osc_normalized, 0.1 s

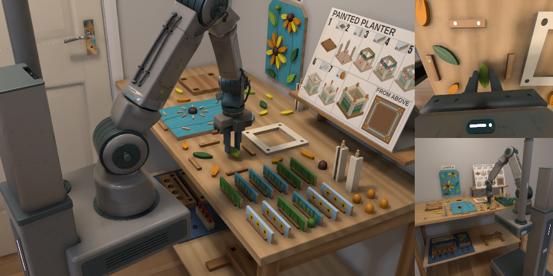R 466 90 33, 1 0 -100, 100 -9 1, 25. Base. Camera -302 -877 739, 50 72 -48, 82 -57 -1

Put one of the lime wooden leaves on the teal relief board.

[-0.004, 0.050, 0.065, 0.000, -0.002, -0.140, 1.00, 0.000, 0.000, 0.000]
